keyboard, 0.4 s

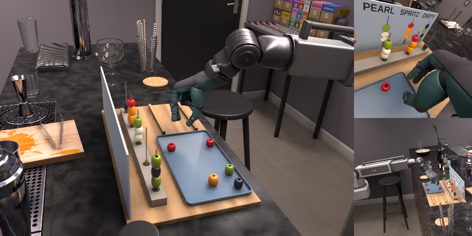R 29 382 716, -14 97 -18, -78 0 62, 25, tips 14 27 122, 24 68 123, 6 68 123, -9 32 78, -18 32 70. Base. Camera 471, 2 47 88, 100 -4 0

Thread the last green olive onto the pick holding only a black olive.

> d59 f1 s68 i2 e6 l1
